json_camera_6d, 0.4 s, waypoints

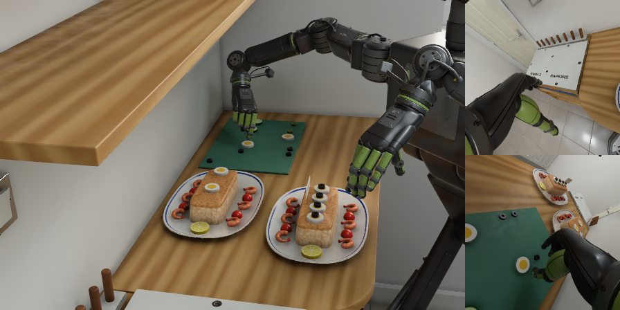R 43 -75 1995, -10 92 39, 26 40 -88, 31, tips 15 15 124, 15 78 125, 7 44 74, -10 41 66, -22 39 60. L 263 43 1147, 4 90 43, 85 -26 46, 96, tips 15 12 123, 21 -106 124, 4 -106 125, -13 -107 122, -28 -104 102. Base. Camera 858, -4 -90 -43
{"right": {"position": [0.043, -0.075, 1.995], "rotation": [0.959, -0.013, 0.283, 0.264, 0.401, -0.877], "gripper": 0.031, "thumb": [0.015, 0.015, 0.124], "index": [0.015, 0.078, 0.125], "middle": [0.007, 0.044, 0.074], "ring": [-0.010, 0.041, 0.066], "little": [-0.022, 0.039, 0.060]}, "left": {"position": [0.263, 0.043, 1.147], "rotation": [-0.525, -0.347, 0.777, 0.850, -0.256, 0.461], "gripper": 0.096, "thumb": [0.015, 0.012, 0.123], "index": [0.021, -0.106, 0.124], "middle": [0.004, -0.106, 0.125], "ring": [-0.013, -0.107, 0.122], "little": [-0.028, -0.104, 0.102]}, "base": [0.000, 0.000, 0.000]}

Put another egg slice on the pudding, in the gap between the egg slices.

{"right": {"position": [0.049, -0.061, 2.026], "rotation": [0.951, -0.010, 0.308, 0.286, 0.400, -0.871], "gripper": 0.031, "thumb": [0.015, 0.015, 0.124], "index": [0.015, 0.078, 0.125], "middle": [0.007, 0.044, 0.074], "ring": [-0.010, 0.041, 0.066], "little": [-0.021, 0.039, 0.059]}, "left": {"position": [0.263, 0.043, 1.147], "rotation": [-0.525, -0.347, 0.777, 0.850, -0.256, 0.461], "gripper": 0.096, "thumb": [0.015, 0.012, 0.123], "index": [0.021, -0.106, 0.124], "middle": [0.004, -0.106, 0.125], "ring": [-0.013, -0.107, 0.122], "little": [-0.028, -0.104, 0.102]}, "base": [0.000, 0.000, 0.000]}
